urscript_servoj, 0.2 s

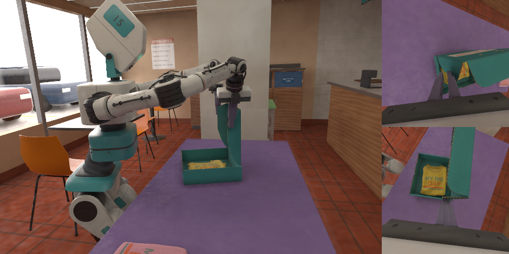R joints 102 32 -86 67 111 -92 -52, 565 -149 272, 0 34 -94, 100 0 0, 0. L joints 102 33 -86 65 -69 93 35, 568 167 270, -1 -34 -94, 0 -94 34, 13. Torso joints 296. Base. Camera 321 -1222 529, 6 97 -23, 100 -8 -4
servoj([1.7888, 0.5599, -1.5003, 1.1611, 1.9457, -1.6064, -0.9073]) # right
rq_move(255) # right
servoj([1.7798, 0.5783, -1.4926, 1.1281, -1.1969, 1.6315, 0.6073]) # left
rq_move(229) # left
set_torso([0.296])
set_base([0.000, 0.000, 0.0000])

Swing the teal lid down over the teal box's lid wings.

servoj([1.7872, 0.5496, -1.4965, 1.1698, 1.9443, -1.5998, -0.8903]) # right
rq_move(251) # right
servoj([1.7798, 0.5684, -1.4911, 1.1452, -1.1970, 1.6214, 0.6324]) # left
rq_move(228) # left
